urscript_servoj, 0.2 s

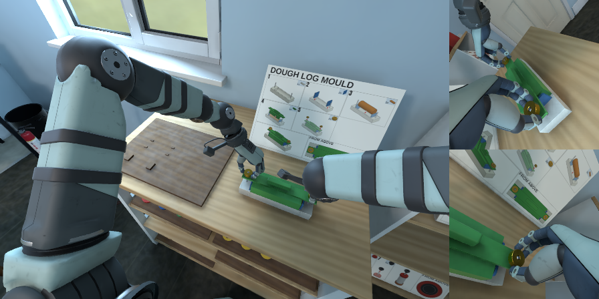R joints 138 -5 40 113 50 1 38, 493 -77 900, 0 0 -100, 93 -37 0, 20, tips 8 21 104, 21 55 105, 5 52 105, -9 36 47. L joints 133 19 14 98 -17 -38 -83, 492 119 903, 1 1 -100, -1 100 1, 22, tips 13 -21 105, 20 -55 105, 6 -55 106, -9 -36 47. Torso joints 667. Base. Head 24 47. Camera 127 34 1400, 62 28 -73, 41 -91 0
servoj([2.4018, -0.0859, 0.6975, 1.9752, 0.8747, 0.0237, 0.6582]) # right
rq_move(192) # right
set_thumb([0.008, 0.021, 0.104]) # right
set_index([0.021, 0.055, 0.105]) # right
set_middle([0.005, 0.052, 0.105]) # right
set_ring([-0.009, 0.036, 0.047]) # right
servoj([2.3227, 0.3346, 0.2471, 1.7046, -0.2888, -0.6551, -1.4540]) # left
rq_move(186) # left
set_thumb([0.013, -0.021, 0.105]) # left
set_index([0.020, -0.055, 0.105]) # left
set_middle([0.006, -0.055, 0.106]) # left
set_ring([-0.009, -0.036, 0.047]) # left
set_torso([0.667])
set_base([0.000, 0.000, 0.0000])
set_head([0.4266, 0.8188])

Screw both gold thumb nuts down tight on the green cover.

servoj([2.4014, -0.0858, 0.6975, 1.9768, 0.8708, 0.0272, 0.6516]) # right
rq_move(188) # right
set_thumb([0.010, 0.021, 0.104]) # right
set_index([0.021, 0.056, 0.105]) # right
set_middle([0.005, 0.054, 0.105]) # right
servoj([2.3242, 0.3369, 0.2473, 1.7098, -0.2851, -0.6445, -1.4451]) # left
rq_move(182) # left
set_thumb([0.012, -0.020, 0.105]) # left
set_index([0.020, -0.056, 0.105]) # left
set_middle([0.006, -0.057, 0.106]) # left
set_base([0.000, 0.000, 0.0003])
